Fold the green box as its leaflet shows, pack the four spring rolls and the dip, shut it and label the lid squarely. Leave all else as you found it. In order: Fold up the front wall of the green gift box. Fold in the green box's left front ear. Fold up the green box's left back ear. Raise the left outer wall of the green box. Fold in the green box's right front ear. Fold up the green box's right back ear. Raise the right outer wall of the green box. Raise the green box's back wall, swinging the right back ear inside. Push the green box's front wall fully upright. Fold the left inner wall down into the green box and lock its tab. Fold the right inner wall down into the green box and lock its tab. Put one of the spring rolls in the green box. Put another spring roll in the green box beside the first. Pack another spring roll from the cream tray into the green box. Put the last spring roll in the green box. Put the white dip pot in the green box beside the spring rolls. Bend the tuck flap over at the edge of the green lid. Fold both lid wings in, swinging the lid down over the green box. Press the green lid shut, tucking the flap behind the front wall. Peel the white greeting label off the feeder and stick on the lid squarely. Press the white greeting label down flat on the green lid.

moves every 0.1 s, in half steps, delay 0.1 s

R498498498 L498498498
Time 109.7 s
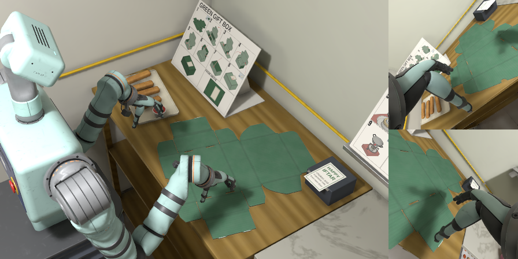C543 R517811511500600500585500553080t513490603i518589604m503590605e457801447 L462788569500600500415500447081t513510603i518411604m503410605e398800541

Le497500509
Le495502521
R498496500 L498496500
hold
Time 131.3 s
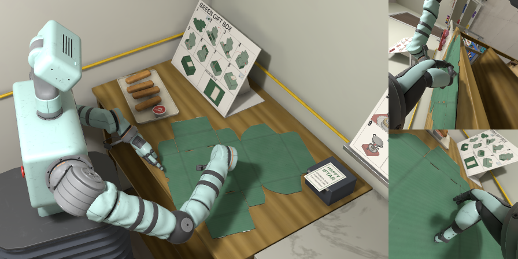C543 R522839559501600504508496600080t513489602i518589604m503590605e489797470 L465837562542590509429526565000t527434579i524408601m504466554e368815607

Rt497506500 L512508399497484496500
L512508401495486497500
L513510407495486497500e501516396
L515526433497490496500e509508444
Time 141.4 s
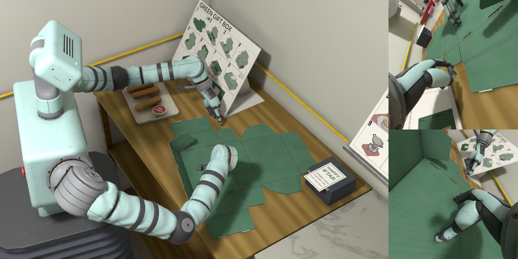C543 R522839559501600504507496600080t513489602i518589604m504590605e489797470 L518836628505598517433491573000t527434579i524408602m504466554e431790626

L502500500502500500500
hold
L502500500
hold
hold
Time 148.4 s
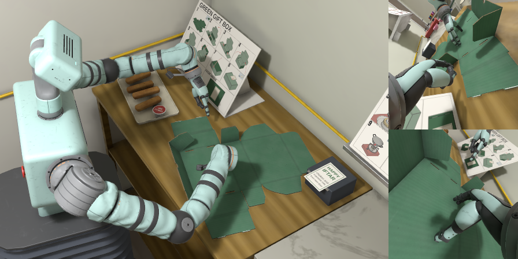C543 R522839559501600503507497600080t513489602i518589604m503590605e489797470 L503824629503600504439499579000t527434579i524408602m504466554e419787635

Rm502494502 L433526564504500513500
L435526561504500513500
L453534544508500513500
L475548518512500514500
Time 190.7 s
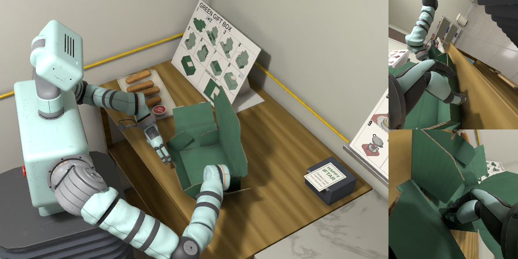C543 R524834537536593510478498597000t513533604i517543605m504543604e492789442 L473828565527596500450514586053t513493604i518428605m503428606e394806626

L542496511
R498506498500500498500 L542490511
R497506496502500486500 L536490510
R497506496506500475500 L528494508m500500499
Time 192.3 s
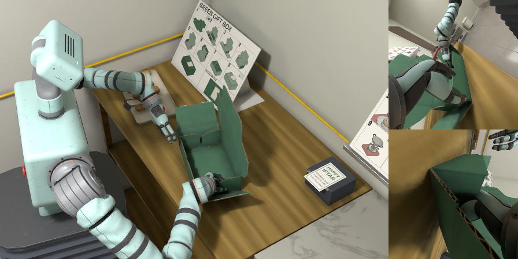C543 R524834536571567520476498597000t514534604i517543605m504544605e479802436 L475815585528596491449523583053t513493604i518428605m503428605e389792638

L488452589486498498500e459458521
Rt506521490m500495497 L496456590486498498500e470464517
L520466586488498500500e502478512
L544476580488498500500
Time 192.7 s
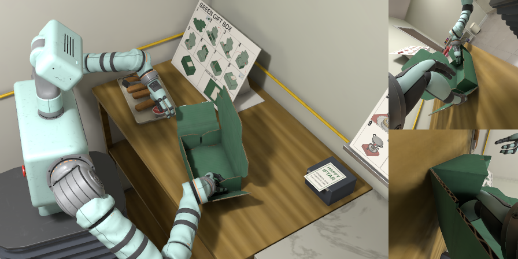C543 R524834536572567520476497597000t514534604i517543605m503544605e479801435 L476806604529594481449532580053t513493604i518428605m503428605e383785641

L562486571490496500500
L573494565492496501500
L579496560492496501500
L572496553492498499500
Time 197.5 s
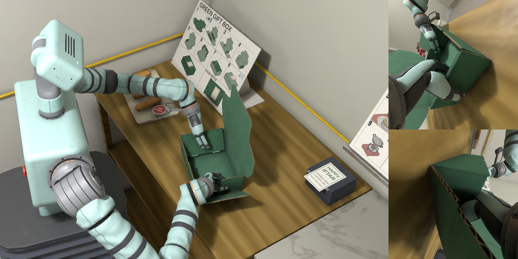C543 R525833536576561521476497597000t513534604i517544605m503544605e476804435 L507832588537592511475499597046t513484604i518425605m504427605e419796628

L495498507498504476500t500497500
Rt502520491 L495498509498504476500
L495498509498504474500t500498500
L495498507498504478500t500498500
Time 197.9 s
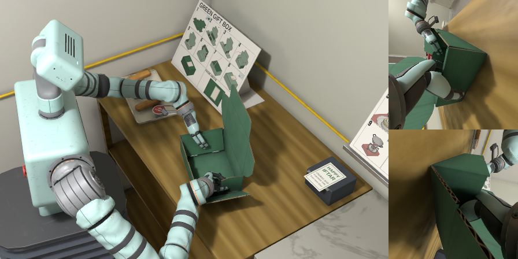C543 R525833536576561521476497597000t513534604i517544605m503544605e476804435 L507831590554584508478505598044t513481604i518424605m504427605e411801628

L496496503498504488500t500498500
L500496500497502496500t500498500i500503500
L500498500496502499500t499498500
L498496500t499498500
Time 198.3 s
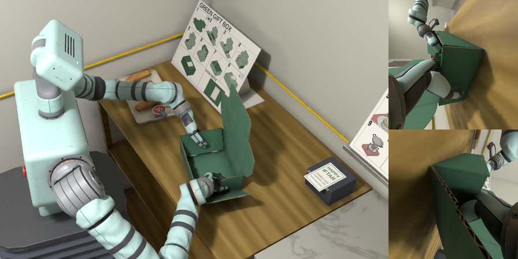C543 R525833536576561521476497597000t513534604i517544605m503544605e476804435 L507831590559581505481508598042t513479604i518424605m504427605e409802627

Lt500498500i500503501
L498496500498502500500t500498500
Lt500498500
Lt500498500i500501500
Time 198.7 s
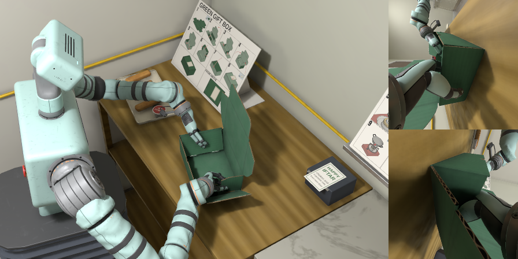C543 R525833536576561521476497597000t513534604i517544605m503544605e476804435 L507831590559581503482510598039t513477604i518423605m504427605e408802627

Lt500498500
Lt500498500
Lt500498500i500501500
hold
L498496502498500498500t500501499i500504500
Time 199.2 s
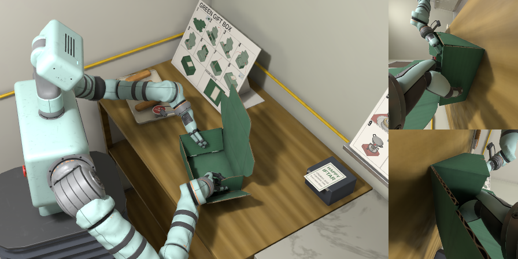C543 R525833536576561521476497597000t513534604i517544605m503544605e476804435 L507831590559581503482510598038t513475604i518422605m504427605e408802627

L498496502498502498500t501490497i499511501m500505500
L498496502498502498500t502477490i499521499m500510498
L498496502498502498500t504468483i499529497m500515498
Lt503476487i499523497m500510498
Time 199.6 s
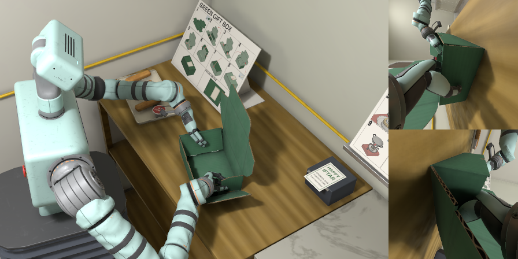C543 R525833536576561521476497597000t513534604i517544605m503544605e476804435 L507831591560580501483512598020t513464601i517432605m504433604e408802627

Lt503481491i500518496m500509499
Lt503486494i500514497m500506499
hold
L500496498t503485493
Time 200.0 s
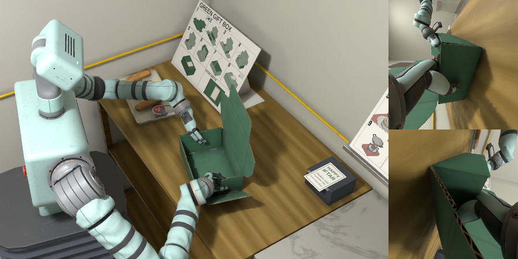C543 R525833536576561521475497597000t513534604i517544605m503544605e476803435 L507831591560580500484512598014t513462601i518435605m504437604e408802627

Lt503482492i499515497m500507499
L497494496
L495494497
Lt503479489i500517496m500509497
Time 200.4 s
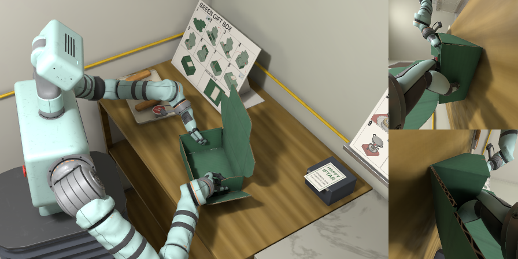C543 R525833536576561521475497597000t513534604i517544605m503544605e476803435 L507830591560580500484512598013t513462602i517436605m504437605e408802628

Lt504476486i500519495m500510497
Lt505473483i500522493m500511496
hold
Lt505473482i499522493m500512496
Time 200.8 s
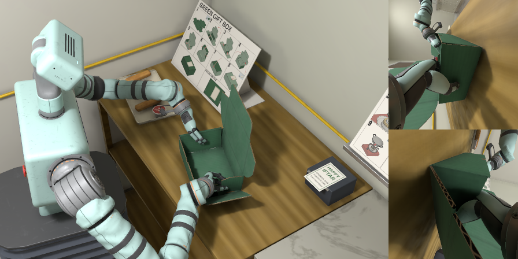C543 R525833536576561521475497597000t513534604i517544605m503544605e476803435 L506830591560580500484512598009t514460601i518439605m504439604e408802628

L499498496502498502500t504474483
L499498496507496503500
L499498496511494502500t504474483i499515495
L497500496511492502500
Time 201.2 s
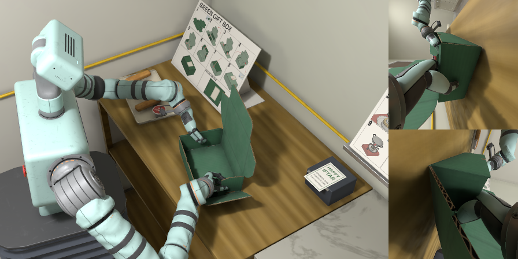C543 R525833536576561521475497597000t513534604i517544605m503544605e476803435 L506830591559581504481508598003t513459601i518443604m503442603e408801628

L498500498506494501500
Rt501520491i500485493m501494497 L500498498
Lt505475484
Lt505477485i499515496
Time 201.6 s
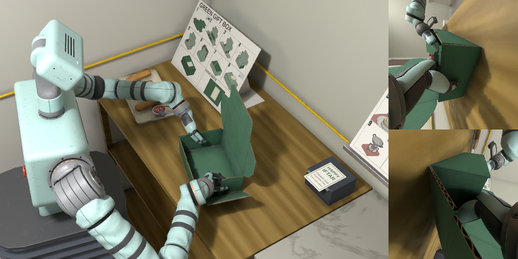C543 R525833536576561521475497597000t512534604i516544605m503544605e476803435 L506831591558581509478505597003t513458601i518443604m503442603e408801628

Lt505476484i499516495m500509497
L498504498t504480488i500513496m500507498
L499512496498502500500t503483490i500511497m500506498
L499518494496504499500t503485492i500509498m501505499
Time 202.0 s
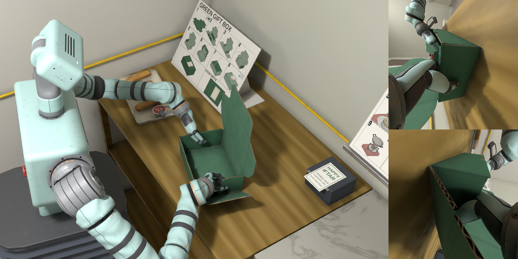C543 R525833536576561521475497597000t512534604i515544605m504544605e476803435 L506832591558581508479505598004t512459601i517443604m503442603e408801628

L499524494496504499500t504486493i500507498
L501530494496504501500t504486493i500508498m501504500
L503536491496504501500
L503534493t506486493i500507498
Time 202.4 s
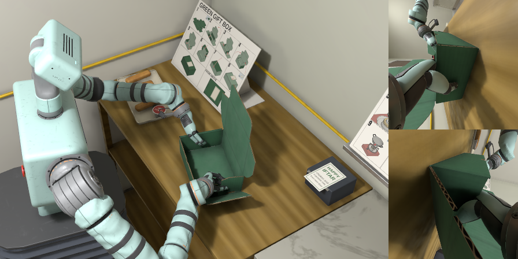C543 R524833536576561521475498597000t512534604i515544605m504544605e477803435 L506833591559580503481511598004t509460601i517444604m504443604e408802627

L503534495
L503532495t507486494m500502499
Li500505499
Rt502517492 Lt507486494
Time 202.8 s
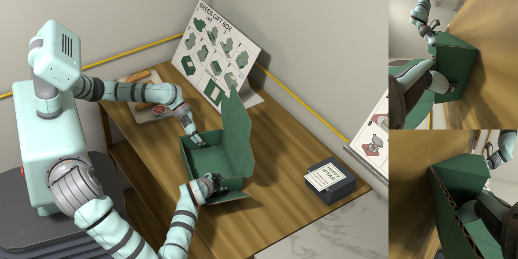C543 R524833536576561521475497597000t512534604i515544605m504544605e477803435 L506834591558581502481511597005t508461601i517444604m504443604e408802627

Rt501508497i501494498m500497499 L505530493512498498500
Rt500499500i500501500m500501500 L505528491520492501500
L506526487527488502500
Rt500499500i499502500m500502500 L508524487527486502500t507486494
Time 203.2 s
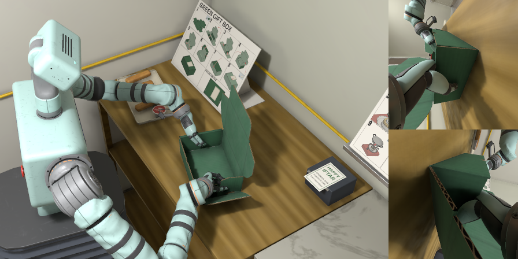C543 R524833536576561521475498597001t512532604i515545605m504545605e477803435 L506834590555582513475502597005t508461602i517444604m504443604e409802627

R504498497t500499500i499502500m500503500 L506522489520488501500
Rt500497500i499504500m500504500 L505516493512494498500
Rt500490500i500510500m500510500
R502498498t500486500i500514500m500511500 L505514493
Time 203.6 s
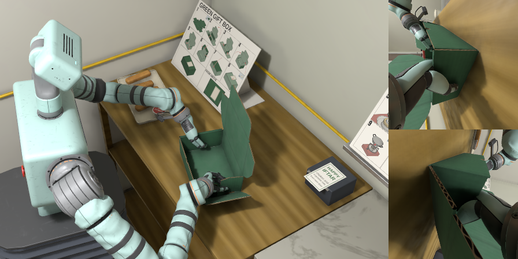C543 R524833536577561521475498597008t512529604i514550605m504550605e476803435 L506835590553581523470494595005t508463602i517446604m504444603e410803626

R497466496503500504500t500484500i502516500m500514500
R495422495504502512500i502511500m500511500
R497406484508504521500 Lt507482493i500505499m500503500
R501416471511506529500i502502500
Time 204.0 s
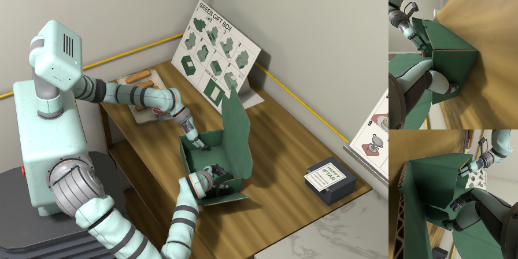C543 R523820534572566522477492597038t512514604i516565605m504564605e481797432 L506835590554581523469493595005t508463603i517446604m504444603e410803625

R506434463511506533500t501499500
R509452456512506535500e511452458 Lt507482492
R512464451514508536500
R514468449514508536500
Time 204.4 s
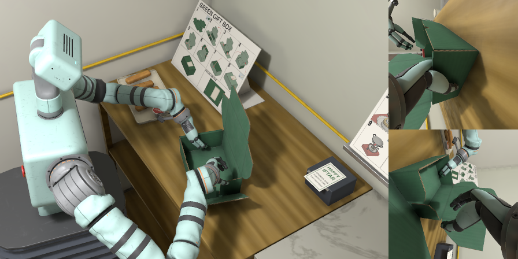C543 R524808524551582526488477596040t513513604i517565605m504565605e484787423 L506835589554581523470493595005t508463603i517446604m504445604e410803625

R514474447512506535500
R515480443512506535500
R518488436512506537500
R519496430512506537500
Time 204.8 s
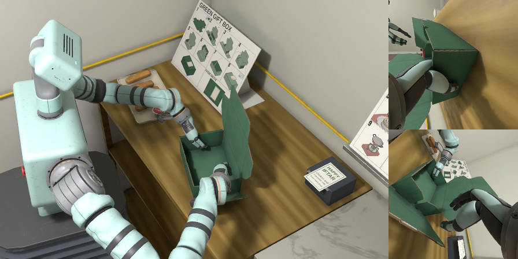C543 R526805513532589531498468595040t513513604i518565605m504565605e482775413 L506835589554581523470493595005t508463603i517446604m504445604e410803625

R519498428512508535500
R519500428512508535500
R514500449510504525500
hold
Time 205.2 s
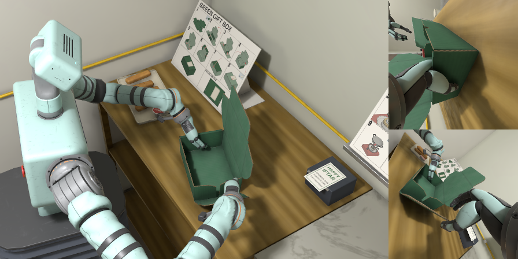C543 R529805499513592538511460591040t513513604i518565605m504565605e477772406 L506835589554581523470493595005t508463603i517446604m504445604e410803625

R502500498
hold
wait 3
R502498498
hold
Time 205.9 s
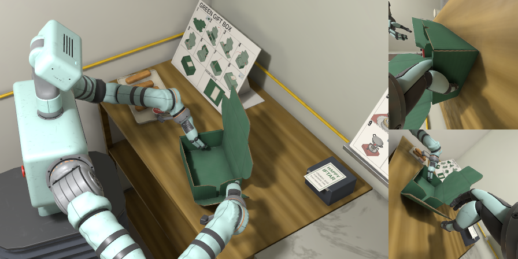C543 R529805499512592538511460591040t513513604i518565605m504565605e476772406 L506835589554581523470493595005t508463603i517446604m504445604e410803625

R502500498
hold
hold
R489538480512502498500t500496500i500504500m500504500
R477578461525504494500t500494500i500507500m500507500
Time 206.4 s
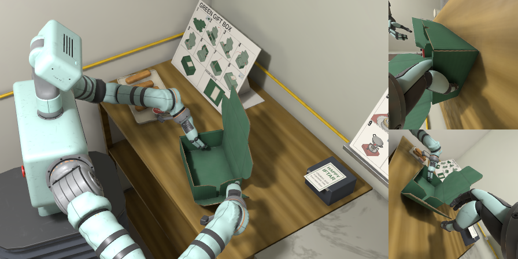C543 R529806498513591539511459591040t513513604i518565605m504565605e473775405 L506835589554581523470493595005t508463603i517446604m504445604e410803625

R476588465533506491500t500494500
R478576487531504491500
R482536527523498492500
R486492561513492496500
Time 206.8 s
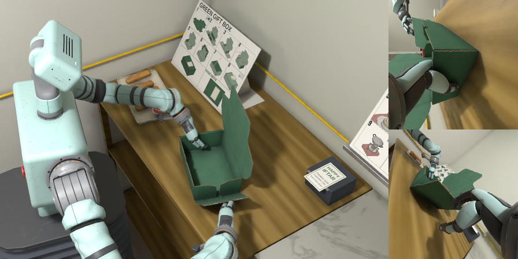C543 R524823494519579558510440579052t513507604i518572605m504572605e458796408 L506835589554581523469493595005t508463603i517446604m504445604e410803625

R488466577506486499500
R488460577500484500500
R488464577498482500500
R490474577498482500500
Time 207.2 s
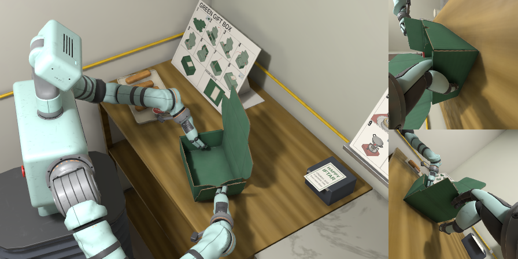C543 R521816511514577563501437577052t513507604i518572605m504572605e468796415 L506835589554581523470493595005t508463603i517446604m504445604e410803625

R492484574498482498500
R493492568494480499500
R494504562488478500500
R495512556480478499500
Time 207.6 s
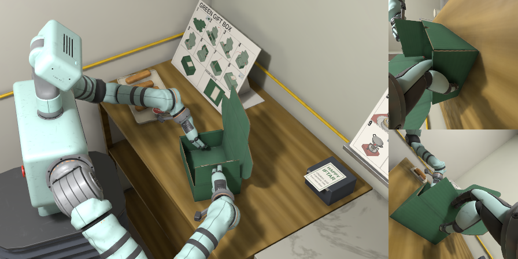C543 R518814526505579561489440579052t513507604i517570605m504572605e479795426 L506835589554581523469493595005t508463603i517446604m504445604e410803625

R495520545473484496500e557464541
R496528537466492493500i501504500e552458534
R496530523463498494500
R498528512463502494500i501503500
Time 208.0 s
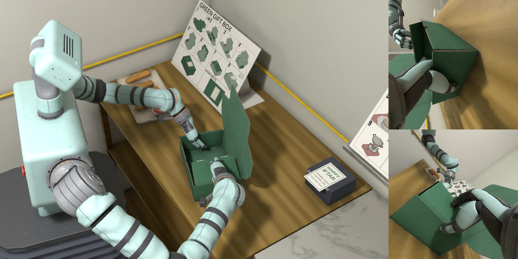C543 R517819536502590543479458589052t513507604i518571605m504572605e490787434 L506835589554581523469493595005t508463603i517446604m504445604e410803625

R501524506463504494500
R503522504461504496500
R503526504461504496500i500499500
R503530504463504494500
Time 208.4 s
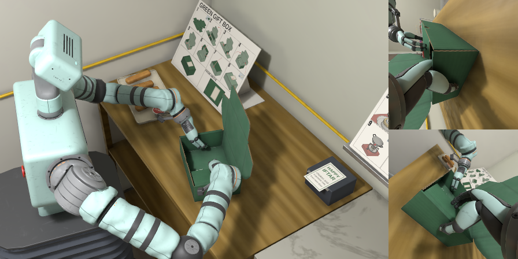C543 R517825536506599515481486597054t513506604i518573605m504572605e497779441 L506835589554581523469493595005t508463603i517446604m504445604e410803625

R501532504463504494500i499499500
R501530504465502494500i499499500
R500518502479502495500
Rm500499500
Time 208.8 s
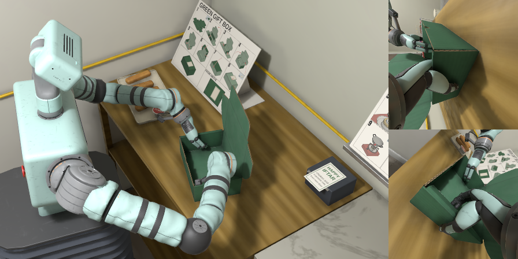C543 R517832537511599489483512598054t513506604i518573605m504573605e501776449 L506835589554581523469493595005t508463603i517446604m504445604e410803625

R500500498498500500500
hold
hold
R501498492507498491500t500503500
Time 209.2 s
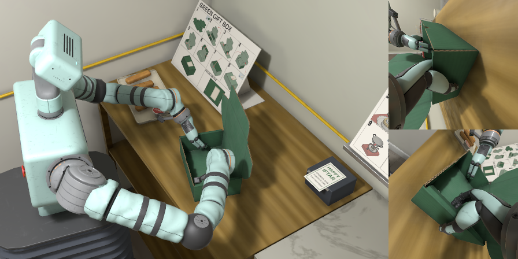C543 R517832536511599488483514598053t513506604i517572605m504572605e501775450 L506835589554581523469493595005t508463603i517446604m504445604e410803625

R500496488513496482500t500505500
R498498486513496480500t500505500
R500498488513496480500t500505500i500499500m499500500
R500498490513496478500t500504500m500499500
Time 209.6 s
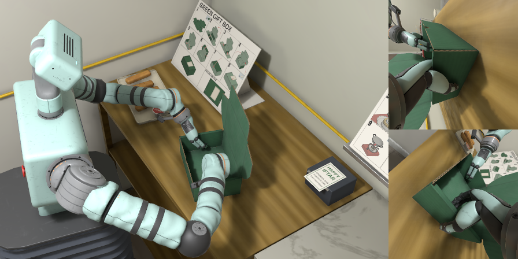C543 R517832535524597496482508598050t513511604i517574605m504573605e498778443 L506835589554581523469493595005t508463603i517446604m504445604e410803625

R500498488515496477500t500504500i500499500m500499500
R500500488515496479500t500504500m501500500
R500500490513496480500
R500500490513496478500t500503500
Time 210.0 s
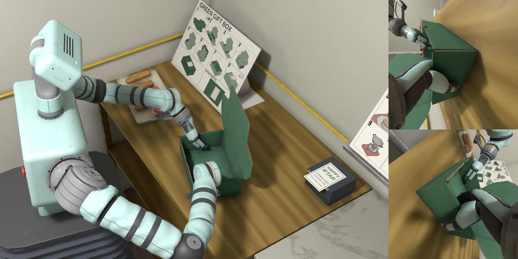C543 R518832533539592507480501598047t513515605i517576605m504573605e494782436 L506835589554581523469493595005t508463603i517446604m504445604e410803625

R500500490513496478500t500503500i500498500
R500498490513496480500t500503500m499500500
R500500490513496482500t500503500
R501500492510496486500t500503500
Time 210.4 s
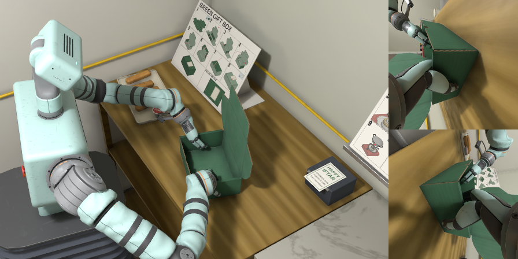C543 R518831532553583517477495597044t513518605i517577605m504573605e489787431 L506835589554581523469493595005t508463603i517446604m504445604e410803625

R501498494505498495500i500497501
R501498496502498500500t499503500
R502498498502498502500i500498501
R502498498502498502500t500503500i500499500
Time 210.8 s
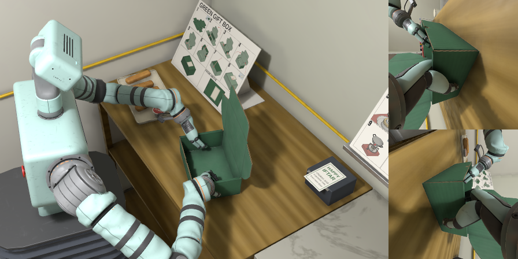C543 R518831532556580521475492596042t513521605i517578605m503573605e488787429 L506835589554581523469493595005t508463603i517446604m504445604e410803625

Rt500503500
Rt500503500i500499500
Rt500503500i500499500
hold
Rt500502500
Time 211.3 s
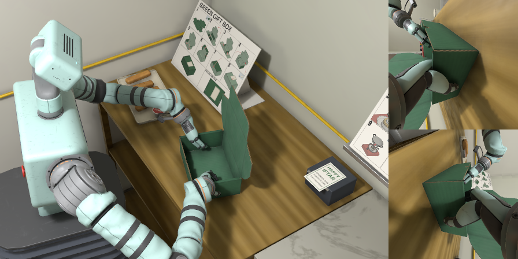C543 R518831531555581522474491596038t513526605i517579605m503574605e488787429 L506835589554581523469493595005t508463603i517446604m504445604e410803625

Rt500502500
R502498498502498500500
R501498496t500503500
R501498496502498502500
R501498496504498501500t500503500m501500500
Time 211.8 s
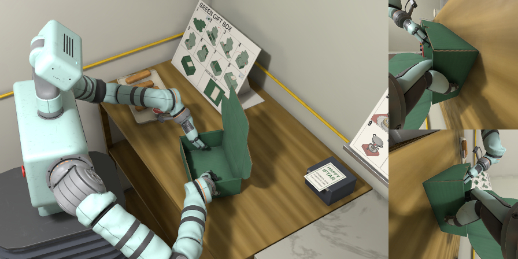C543 R518831531555580524473490596036t513528605i517580605m503574605e488786428 L506835589554581523469493595005t508463603i517446604m504445604e410803625

R501496496504498501500t500503500
hold
R502498498t500503500
Rt500503500
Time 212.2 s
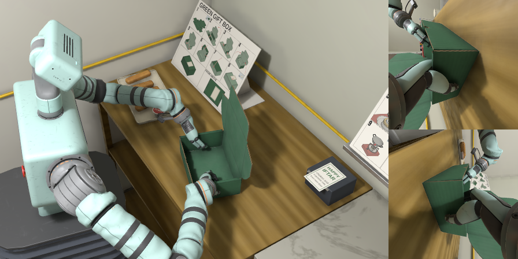C543 R518830531554580526472488595034t513531605i517580605m504575605e488785428 L506835589554581523469493595005t508463603i517446604m504445604e410803625

Rt500508497i500491501m500496500
Rt502521489i500481500m500491499
R500500498494504499500t504532480i500471498m500486498
R500500500489506498500t504529482i500477498
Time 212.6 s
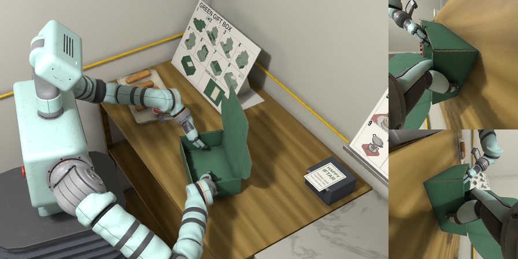C543 R518831530554581524473490596017t512538602i518568606m504567605e488786428 L506835589554581523469493595005t508463603i517446604m504445604e410803625

R498500502489506498500t505526483i499482498
R499500504491506497500i499482497
Rt505529482i499478495m500491498
R498498502498502500500t506530482m500490498
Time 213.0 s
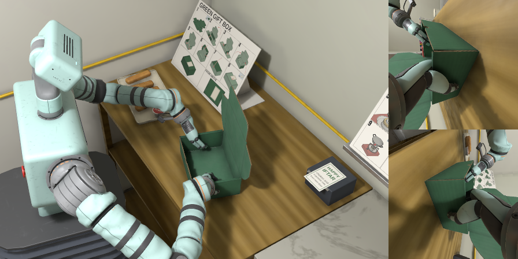C543 R518831530556581517477496597016t513538602i517568606m504566604e488787429 L507835589554581523469493595005t508463603i517446604m504445604e410803625

Rt506531481
hold
hold
R500498502504496499500
R500494502508494501500
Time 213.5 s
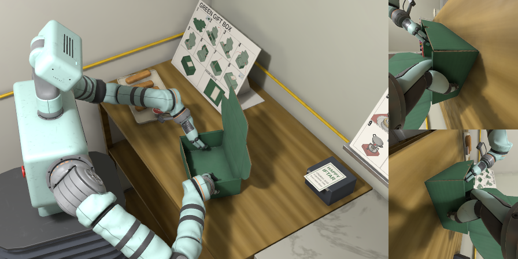C543 R518831530556581517477495597015t513538603i517567605m503565604e488787429 L507835589554581523469493595005t508463603i517446604m504445604e410803625

R500492502511492502500
R500492502511492502500
hold
hold
